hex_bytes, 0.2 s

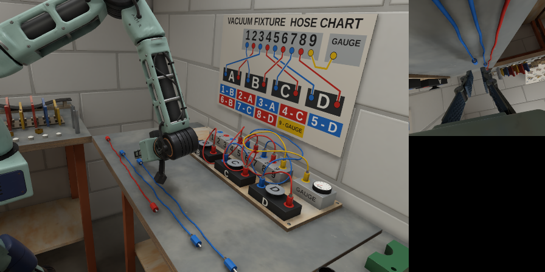R -172 384 813, -47 47 75, -85 0 -53, 24. Base. Camera 1287, 2 36 93, 100 -6 0

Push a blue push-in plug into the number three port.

82F80B868800800800D53800800800
